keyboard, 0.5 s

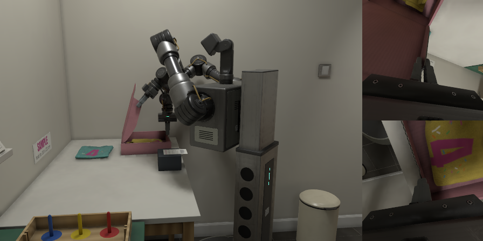R -84 458 1786, 0 100 0, -100 0 -9, 0. L -230 257 1609, -67 73 -16, 30 7 -95, 7. Base. Camera 534, 0 21 98, 100 0 0

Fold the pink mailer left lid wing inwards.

L> a3 r1 w2 i1 q3
